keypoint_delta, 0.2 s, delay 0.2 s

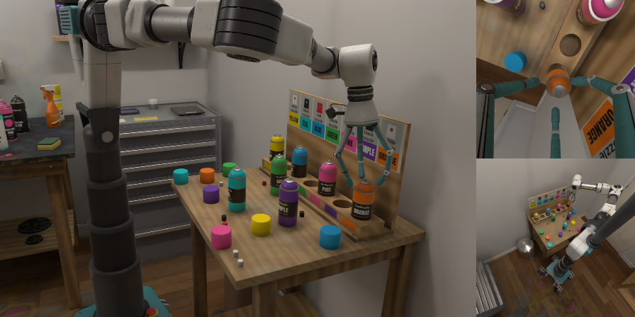R 320 364 882, 13 99 -7, 94 -10 31, 63, tips 0 -38 199, 33 19 200, -33 19 199. Base. Camera 1364, 0 33 94, 100 -1 0

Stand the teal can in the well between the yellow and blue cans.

R452500480494501498502501500t500500500i500500500m500500500 B500500500
